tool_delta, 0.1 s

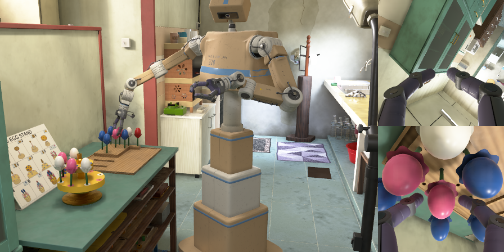R -448 568 2280, -31 93 -19, 51 0 -86, 50, tips 0 -34 146, 0 33 147. L 24 224 1560, -77 14 -62, 59 52 -62, 16, tips 0 16 146, 0 -16 147. Base. Camera 691, 0 23 97, 100 1 0

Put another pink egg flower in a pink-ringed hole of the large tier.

R500500500500500500501i500501500 L500500500t500500500i500500500 B500500500
